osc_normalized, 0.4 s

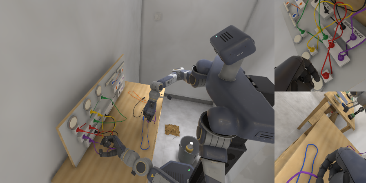R 354 -94 109, 14 -1 -99, 4 100 -1, 0, tips 18 40 108, 20 52 109, 7 45 63, -10 43 56, -22 42 51. L 557 258 235, 96 26 -3, -26 96 1, 11, tips 17 -29 107, 18 -66 108, 6 -43 75, -10 -40 67, -21 -39 60. Base. Camera 302 626 878, 16 -79 -59, -98 -21 2

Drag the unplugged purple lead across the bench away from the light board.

[-0.006, 0.251, -0.343, 0.000, 0.000, 0.000, 1.00, 0.000, 0.000, 0.000, 0.000, 0.000, 0.000, 0.000, 0.000, 0.000, 0.000, 0.000, 0.000, 0.000, 0.000, 0.000, 0.000, 0.000, 0.000, 0.000, 0.000, 0.000, 0.77, 0.000, 0.000, 0.000, 0.000, 0.000, 0.000, 0.000, 0.000, 0.000, 0.000, 0.000, 0.000, 0.000, 0.000, 0.000, 0.000, 0.000, 0.000]
